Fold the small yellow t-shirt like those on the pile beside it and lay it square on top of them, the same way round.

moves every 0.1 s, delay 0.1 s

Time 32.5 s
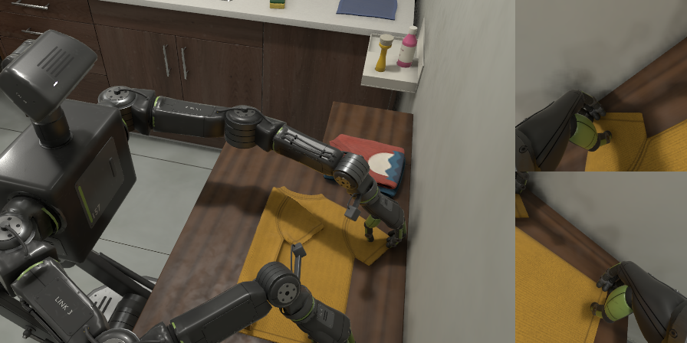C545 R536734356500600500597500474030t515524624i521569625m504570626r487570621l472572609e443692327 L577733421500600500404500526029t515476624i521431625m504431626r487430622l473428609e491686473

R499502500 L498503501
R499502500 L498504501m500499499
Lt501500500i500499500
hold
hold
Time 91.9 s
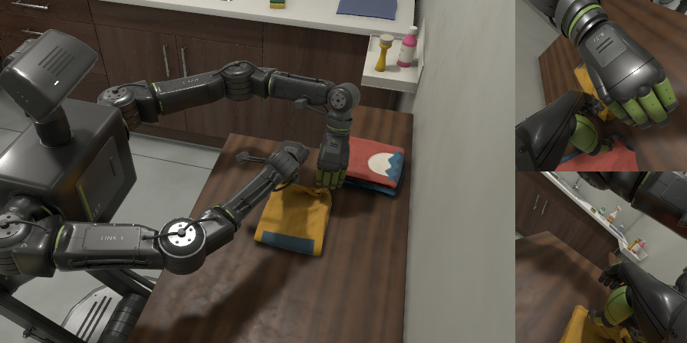C545 R520723474508596527528472592057t515511624i521583625m504583625r488583622l473585609e463685380 L546720470506596527524472593056t515489625i521417626m504418625r488417621l472415610e486677512

R490486492494508502500 L500483512493496501500
R491486492494508502500 L500484511492496501500
R491487491494508502500 L500485512493496502500
R491489486495510502500 L499486514494494501500
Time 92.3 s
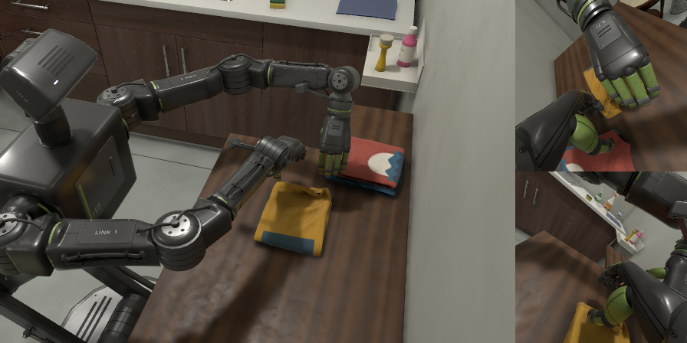C545 R517718470508598517540481590057t515511624i521583625m504583625r488583622l473585609e463674376 L546713475503599516518484597056t515489625i521417626m504418625r488417621l472415610e485675516

R492492481496513503500 L499487515495492500500
R492493479496514504500e496483487 L498488516496492500500
R491493479495514504500e497489489 L498489515496492500500
R492493478495514504500e497492489 L499489516496491500500
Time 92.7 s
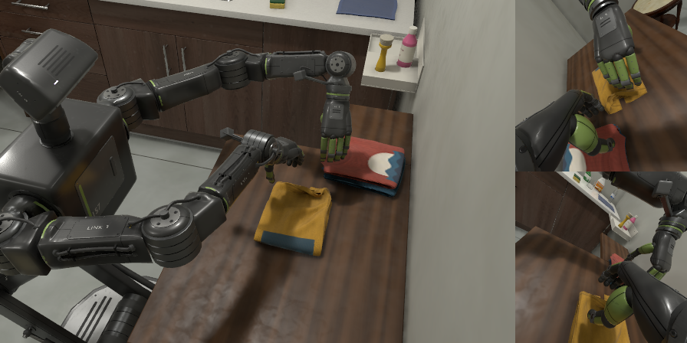C545 R514715462506599509557489581057t515511624i521583625m504583625r488583622l473585609e461666370 L546708482501600508508492599056t515489625i521417626m504418625r488417621l472415610e482675523

R492492479495514503500e498495491 L499489516495491500500
R492493479495514503500e498497491 L498489516495492500500
R492493480496514503500e497493492 L498489515496492500500
R495495487498509502500 L499493509498495500500
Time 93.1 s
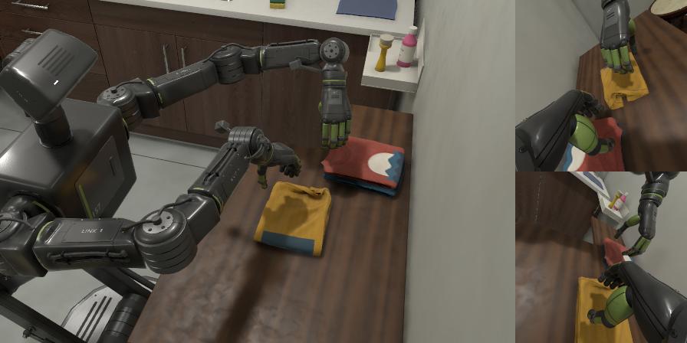C545 R511712453502600501574498568057t515511624i521583625m504583625r488583622l473585609e460663365 L546704489500600501495499600056t515489625i521417626m504418625r488417621l472415610e478675528

hold
hold
hold
hold
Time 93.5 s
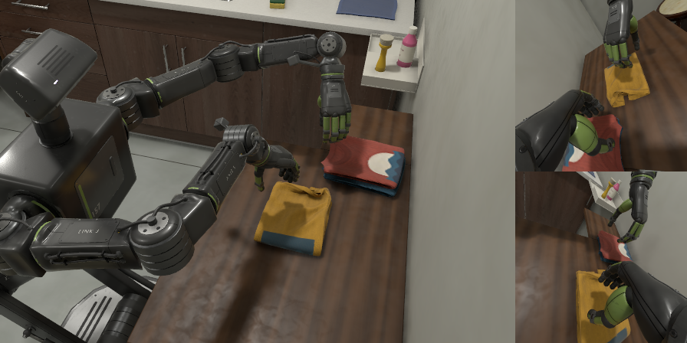C545 R510712451501600500577499564057t515511624i521583625m504583625r488583622l473585609e460662365 L547703490500600500492500600056t515489625i521417626m504418625r488417621l472415610e478675529

L498498499
R497499500
L497498499
hold
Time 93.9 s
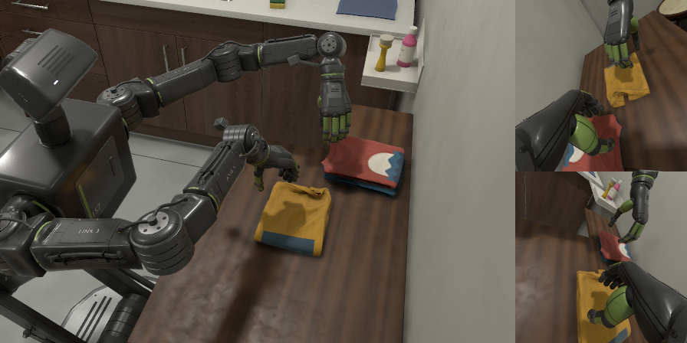C545 R510712451500600500577500564057t515511624i521583625m504583625r488583622l473585609e460662365 L546703490500600500492500600056t515489625i521417626m504418625r488417621l472415610e478675529

L498498499
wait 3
R498499498 B500501500
R498499497 B500502500
R498499496 B500504500
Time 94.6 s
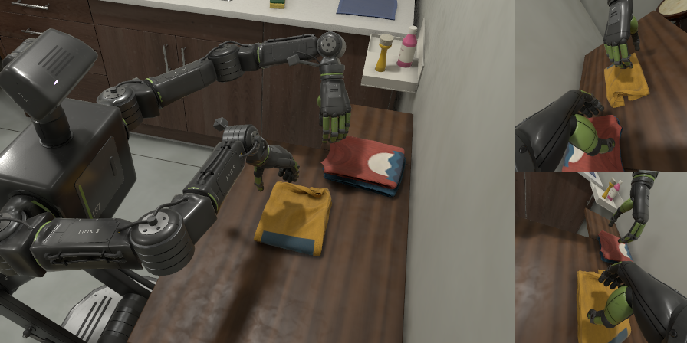C545 R510712451501600500577500564057t515511624i521583625m504583625r488583622l473585609e460662364 L546702490500600500492500600056t515489625i521417626m504418625r488417621l472415610e478675529

R498499495 B500505500
R497499494 B500506500
R497499493 B500507500
R497499491 B500508500
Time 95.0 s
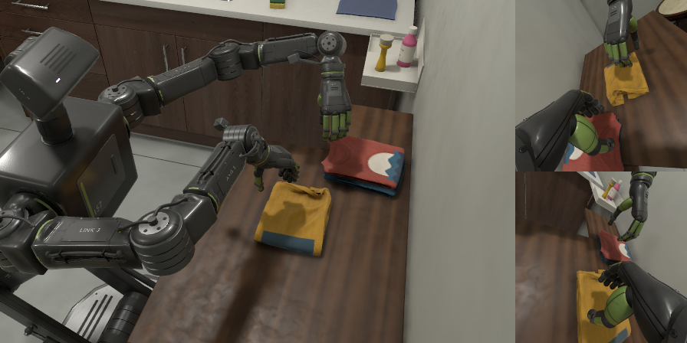C545 R510712451501600500577500564057t515511624i521583625m504583625r488583622l473585609e460662365 L547703493500600500492500600056t515489625i521417626m504418625r488417621l472415610e478675532

R497499491 B500509500
R496498490 B500509500
R496498489 B500510500
R496499488 B500512499
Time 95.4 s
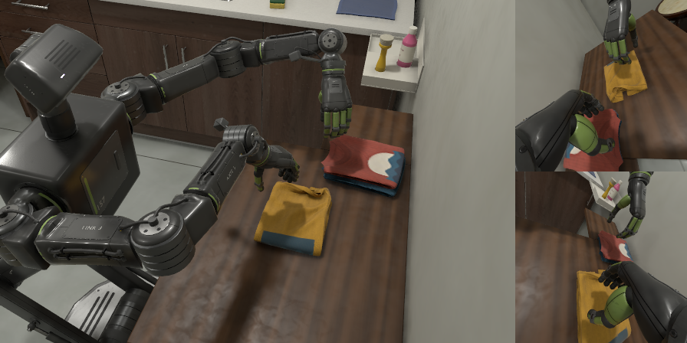C545 R510712451501600500577499564057t515511624i521583625m504583625r488583622l473585609e460662364 L548703497500600500492500600056t515489625i521417626m504418625r488417621l472415610e479675536

R495499488 B500513499
R495499488 L499499500 B500513500
R495499486 B500514500
R495499485 B500515500
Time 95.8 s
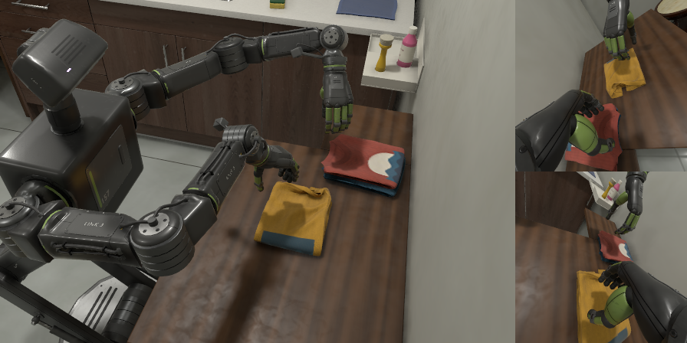C545 R510712451501600500577499564057t515511624i521583625m504583625r488583622l473585609e460663365 L549703502500600500492500600056t515489625i521417626m504418625r488417621l472415610e481675541

R495499485 B500515500
R495499485 B500515500
R495499484e494498488 B500516500
R495499483 B500517500
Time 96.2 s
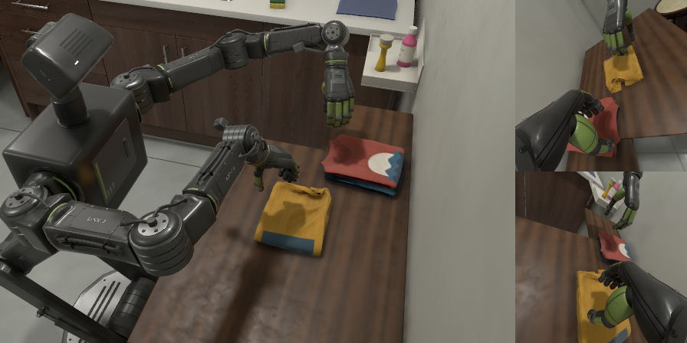C545 R510712451501600500577499564057t515511624i521583625m504583625r488583622l473585609e459663365 L551703508500600500492500600056t515489625i521417626m504418625r488417621l472415610e483675548

R495499484 B500517500
R494499484 B500517499
R494499483 B500517499
R494499483 B500517500
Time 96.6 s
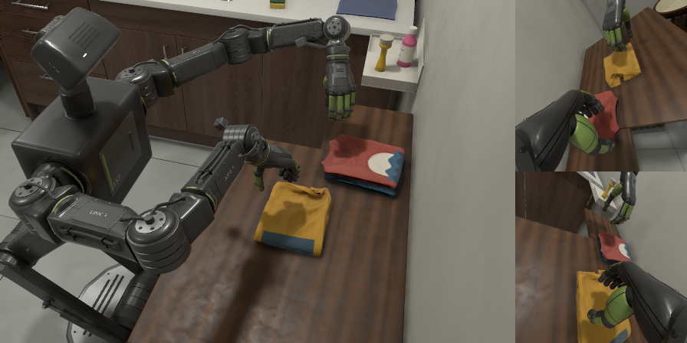C545 R510712451501600500577499564057t515511624i521583625m504583625r488583622l473585609e457663366 L553703515500600500492500600056t515489625i521417626m504418625r488417621l472415610e485675555

R495499484 B500516500
R495499484 B500516500
R495499483 B500516500
R494499484 B500516500
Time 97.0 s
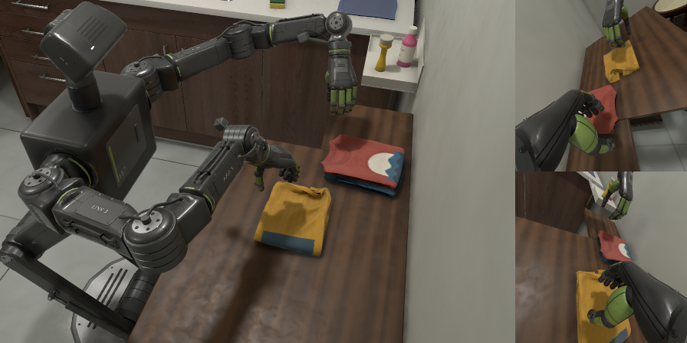C545 R510712451501600500577499564057t515511624i521583625m504583625r488583622l473585609e456664367 L555702522500600500492500600056t515489625i521417626m504418625r488417621l472415610e487675562

R495499485 B500516499
R495499485e492497491 B500516499
R495498486e492498491 B500515500
R495498486 B500514500
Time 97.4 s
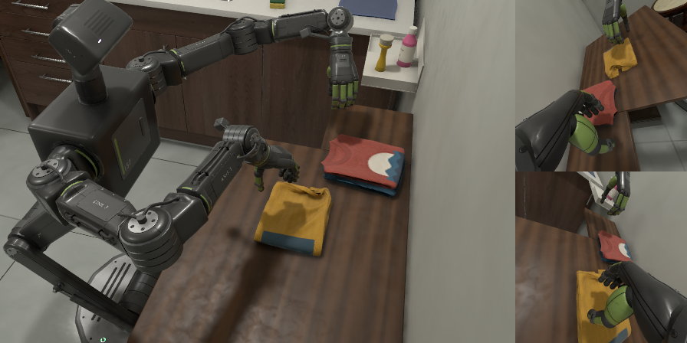C545 R510712451501600500577499564057t515511624i521583625m504583625r488583622l473585609e453664369 L557702529500600500492500600056t515489625i521417626m504418625r488417621l472415610e489675568

R495499487 B500513500
R495499487 B500513500
R496499488 B500512500
R496500489 B500511500
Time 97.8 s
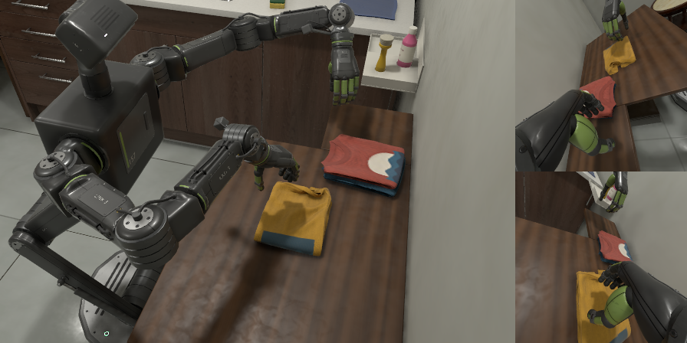C545 R510711451501600500577499564057t515511624i521583625m504583625r488583622l473585609e451665370 L558702534500600500492500600056t515489625i521417626m504418625r488417621l472415610e490675574

R496500490 B500510500
R496499491 B500509500
R497498492 B500508500
R497499493 B500507500
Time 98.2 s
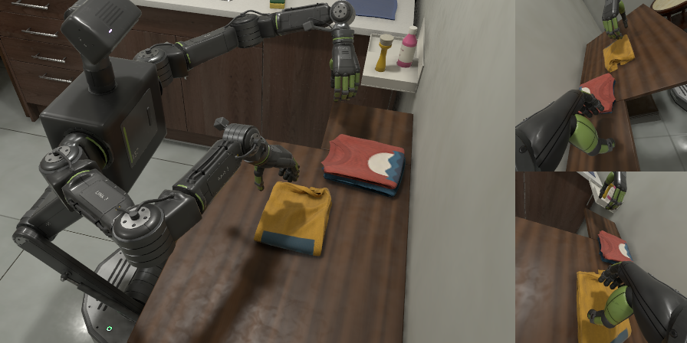C545 R510712451501600500577499564057t515511624i521583625m504583625r488583622l473585609e450666371 L560703538500600500492500600056t515489625i521417626m504418625r488417621l472415610e491675578

R497499494 B500506500
R498499495 B500505500
R498499496 B500504500
R498499497
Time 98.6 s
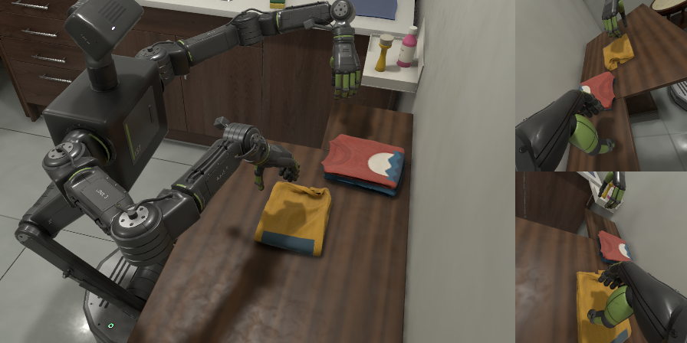C545 R510712452500600500577500564057t515511624i521583625m504583625r488583622l473585609e449666372 L560703541500600500492500600056t515489625i521417626m504418625r488417621l472415610e492675580

hold
hold
hold
R499499499
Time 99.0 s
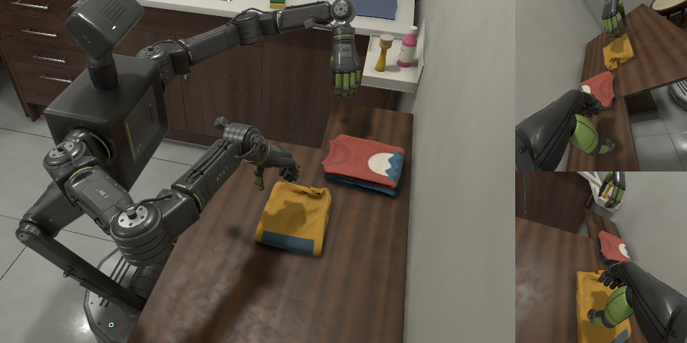C545 R510712451500600500577500564057t515511624i521583625m504583625r488583622l473585609e449667372 L560702541500600500492500600056t515489625i521417626m504418625r488417621l472415610e492675580

hold
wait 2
R505501498503496497500 L495499501500494500500
R512504498505493495500 L492499503500488500500
R514505497506492494500 L491498504500485500500
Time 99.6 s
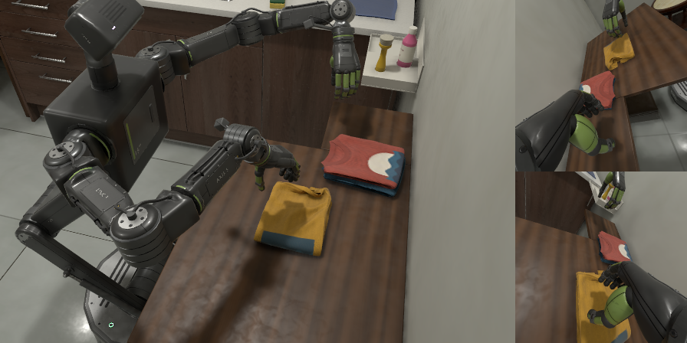C545 R512712451503600503575496566057t515511624i521583625m504583625r488583622l473585609e449670371 L559703542500600500486500599056t515489625i521417626m504418625r488417621l472415610e489676584

R514505497507491494500 L491498504500485500500
R514505497507491494500 L490499504500486500500
R514505498507491494500 L491499503500486500500
R514505498506491494500 L491499504500485500500
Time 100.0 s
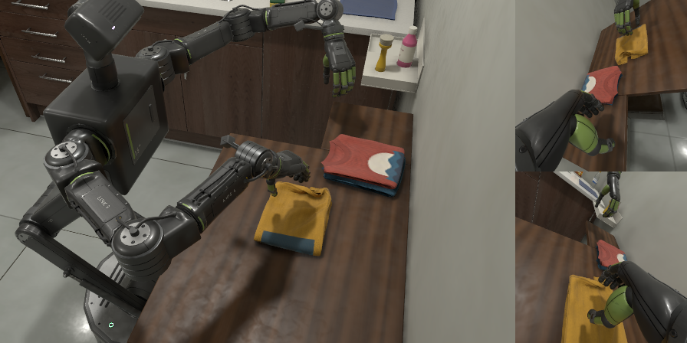C545 R519715451511599513564483575057t515511624i521583625m504583625r488583622l473585609e449678369 L556703544500600500465500594056t515489625i521417626m504418625r488417621l472415610e482677592

R514505498506492494500 L491499504500485500500
R512505499507493495500 L491499504500485499500
R511506499508493495500 L492499503500484499500
R510506500508494495500 L493498503500483500500
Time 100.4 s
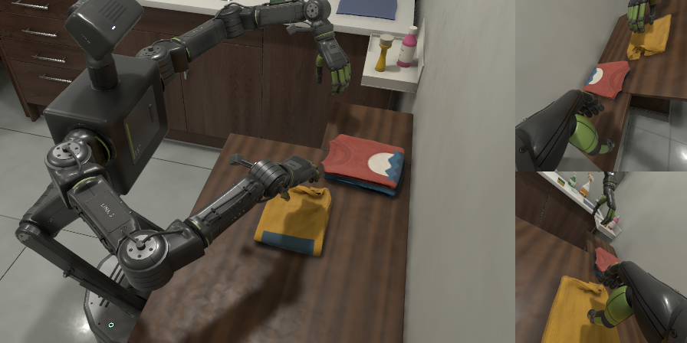C545 R525717451516596525553470579057t515511624i521583625m504583625r488583622l473585609e449687370 L553703546500600500444500583056t515489625i521417626m504418625r488417621l472415610e476678598

R510506500507495496500 L493498503500483500500
R510506500507494496500 L492498503500483500500
R510506500508494495500 L492499504500483500500
R511506500508494495500 L493498504500483500500
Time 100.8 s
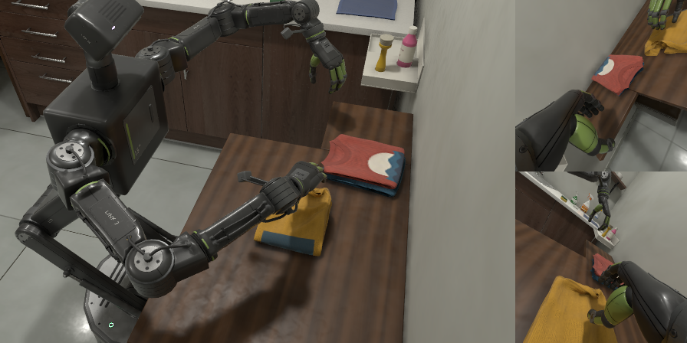C545 R531720451519591537544458580057t515511624i521583625m504583625r488583622l473585609e451696373 L550703547500600500424500565056t515489625i521417626m504418625r488417621l472415610e471678602

R510506500507495496500 L493498503500483500500
R506507502504497497500 L493499502501485500500
R503506503501499499500 L493499502501488500500
R502505504 L493498502500489500500
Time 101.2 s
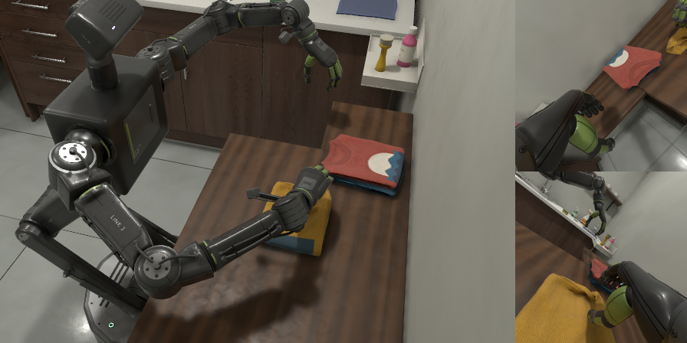C545 R535724452521586545537450578057t515511624i521583625m504583625r488583622l473585609e452703376 L547703549500600500411500545056t515489625i521417626m504418625r488417621l472415610e468678604

R502505504 L494498502500489500500
R502504504e503499503 L495499501500489501500e499496500
R501501506 L495500500501489502500
R501499507 L495501500501489502500
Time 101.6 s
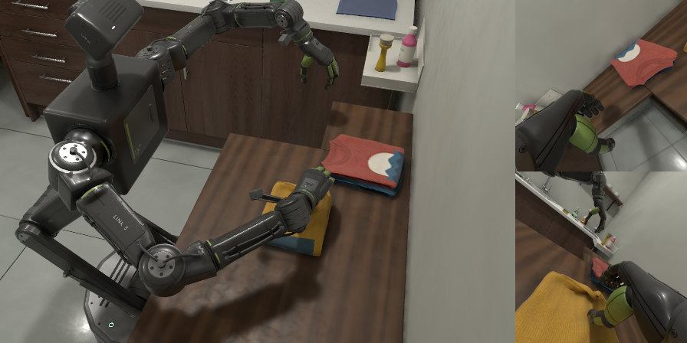C545 R536726455521587545537450578057t515511624i521583625m504583625r488583622l473585609e454703378 L545703550499600500404499529056t515489625i521417626m504418625r488417621l472415610e467677604

R502500507 L496501500501489502500
R502500507 L496501500501489503500
R502500507 L495500500500489503500
R501500507 L496500500500489503500
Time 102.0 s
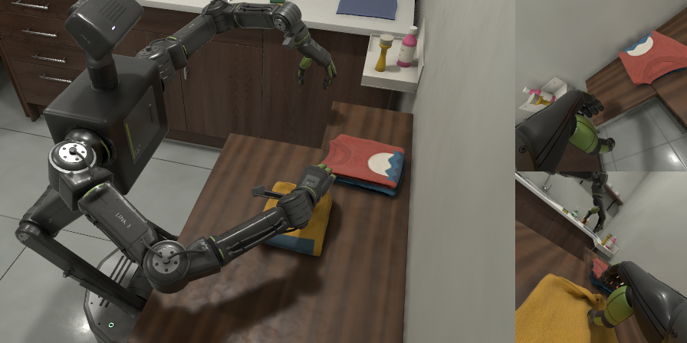C545 R537726458521587545537450578057t515511624i521583625m504583625r488583622l473585609e456703380 L544704550495600501401495513056t515489625i521417626m504418625r488417621l472415610e468677603

R501499507 L496500500500490503500
R502499507 L497501500500491503500
R502499508 L497501500500491503500
R501499508 L497501500500490503500
